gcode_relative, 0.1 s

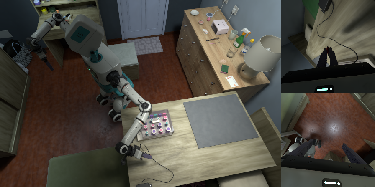R 381 -355 252, 0 0 -100, 0 -100 0, 128. L 199 778 139, -48 49 -73, 21 -74 -64, 11. Base. Camera 368 903 1375, -32 -39 -86, -77 64 -1

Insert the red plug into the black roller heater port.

T2 G91 G1 X-1.9 Y-5.3 Z3.3 A-2.0 B1.6 C-3.2 S0.0
